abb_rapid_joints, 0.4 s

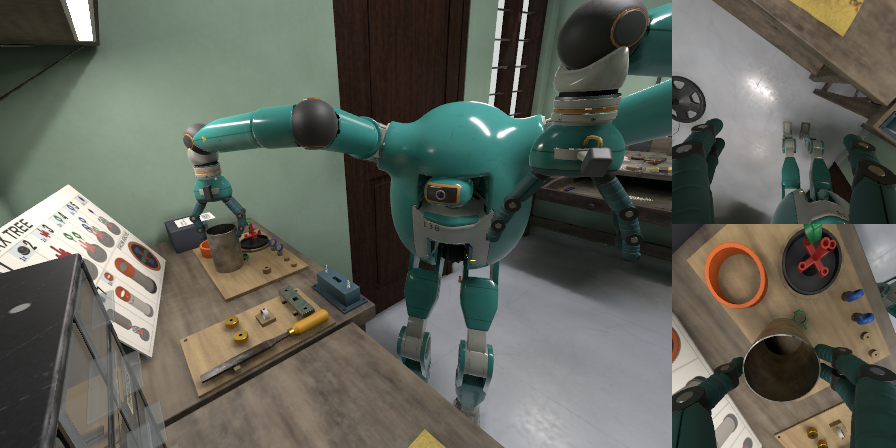R joints 127 23 108 101 76 85 -34, 393 -535 112, 1 0 -100, -49 87 0, 73, tips 0 -49 146, 12 41 147, -12 41 147. L joints 126 67 -77 100 -68 97 -27, 481 160 216, 0 0 -100, 0 -100 0, 126, tips 0 75 145, 12 -74 147, -12 -74 147. Torso joints 414. Base. Camera 938 59 415, -83 -41 -38, -41 91 -8
T_ROB_R: MoveAbsJ [127.2,23.1,107.5,100.7,76.3,85.0,-34.4], vmax, fine, tool0;
T_ROB_R: g_MoveTo 73.1;
T_ROB_R: Set_thumb [0.0,-49.2,145.9];
T_ROB_R: Set_index [11.5,40.7,146.8];
T_ROB_R: Set_middle [-11.5,41.3,147.0];
T_ROB_L: MoveAbsJ [126.2,66.8,-77.3,100.1,-68.0,97.2,-27.2], vmax, fine, tool0;
T_ROB_L: g_MoveTo 126.1;
T_ROB_L: Set_thumb [0.0,75.1,145.4];
T_ROB_L: Set_index [11.5,-74.0,146.6];
T_ROB_L: Set_middle [-11.5,-74.0,146.6];
Set_torso [413.7];
Set_base [0.0,0.0,0.0];

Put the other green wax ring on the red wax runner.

T_ROB_R: MoveAbsJ [126.9,23.1,107.8,100.9,76.7,84.7,-34.5], vmax, fine, tool0;
T_ROB_R: g_MoveTo 53.2;
T_ROB_R: Set_thumb [0.0,-27.0,143.5];
T_ROB_R: Set_index [11.5,24.0,144.3];
T_ROB_R: Set_middle [-11.5,23.6,144.4];
Set_base [-0.2,0.0,0.0];
